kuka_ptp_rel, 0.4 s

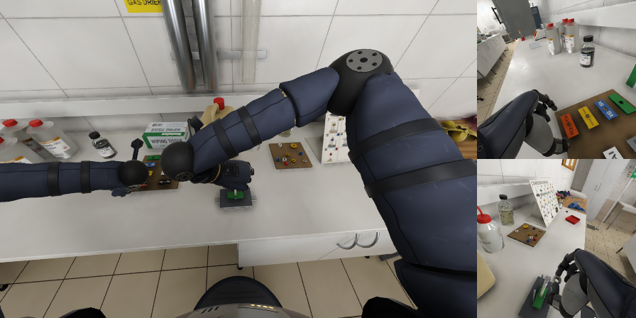R joints 110 -3 -107 107 -86 108 19, 421 -3 169, 37 2 -93, 6 -100 0, 5, tips 18 32 106, 18 60 108, 6 44 65, -10 42 58, -22 41 53. L joints 99 60 -127 119 -135 91 -10, 490 381 50, 41 2 -91, 5 -100 0, 39, tips 15 -10 124, 15 -84 125, 6 -44 74, -10 -40 66, -21 -39 59. Torso joints 680. Base. Camera 130 -2 561, 68 -2 -73, -3 -100 0

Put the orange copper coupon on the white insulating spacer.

R: PTP_REL {A1 -1.97, A2 0.76, A3 0.93, A4 -2.09, A5 -2.48, A6 1.67, A7 -2.30}
R: GRIP(1.3)
L: PTP_REL {A1 -1.16, A2 -1.69, A3 0.15, A4 -2.74, A5 0.08, A6 -1.42, A7 -0.05}
